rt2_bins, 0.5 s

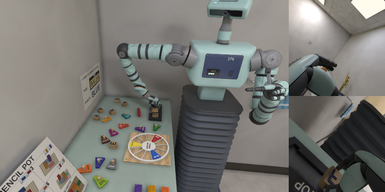R -127 -340 66, -5 10 -99, 1 99 10, 24, tips 13 15 104, 12 63 105, 6 38 53. L 456 8 480, 31 -95 4, -92 -31 -24, 81, tips 13 10 103, 18 -89 104, 3 -89 105. Base. Camera 1023 -324 710, -90 -8 -43, -10 99 3

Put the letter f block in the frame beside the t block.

0 129 129 123 128 127 133 229 128 128 128 128 128 128 128 128 128 128 128 128 128 128 128 0 128 128 128 128 128 128 128 128 128 128 128 128
